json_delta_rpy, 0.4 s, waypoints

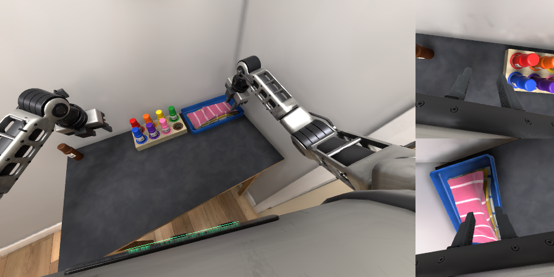R 580 -223 875, 28 7 -96, -93 -24 -29, 36. L 508 311 904, 39 6 -92, 15 -99 -1, 46. Base. Head -12 55. Camera 111 -15 1313, 56 -12 -82, -21 -98 0

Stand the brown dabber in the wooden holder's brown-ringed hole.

{"right": {"position": {"x": -0.1, "y": 0.0, "z": 0.0}}, "left": {"position": {"x": -19.1, "y": 157.1, "z": -13.8}, "rotation": {"roll": 0.1, "pitch": 0.0, "yaw": 0.1}}, "head": {"pan": -0.1, "tilt": 0.0}}
